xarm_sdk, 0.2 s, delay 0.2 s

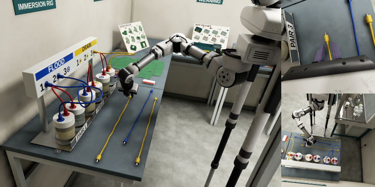R 748 -116 43, 0 -56 -83, -100 0 -1, 23. Camera 484 960 668, 16 -86 -48, -97 -22 8
arm.set_servo_cartesian([747.9, -115.7, 43.4, -179.6, -34.1, -90.3])
arm.set_gripper_position(181)

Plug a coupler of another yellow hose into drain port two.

arm.set_servo_cartesian([748.5, -122.8, 40.6, -179.4, -34.1, -89.9])
